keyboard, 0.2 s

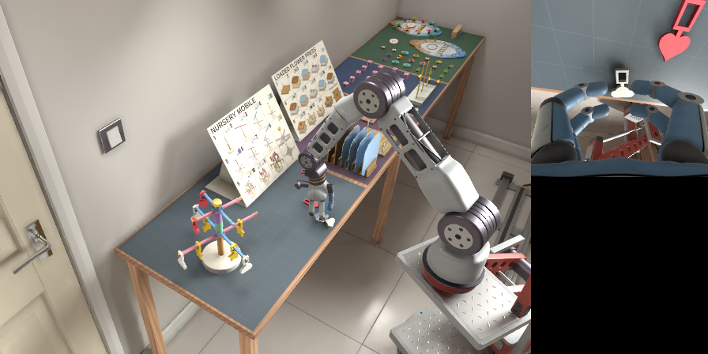R 215 1224 1244, 21 97 -10, 39 1 92, 29, tips 18 -22 130, 18 23 131, -18 22 130, -18 -23 130. Base. Camera 2047, 0 64 76, 100 0 0

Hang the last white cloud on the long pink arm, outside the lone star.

> d1 f1 w2
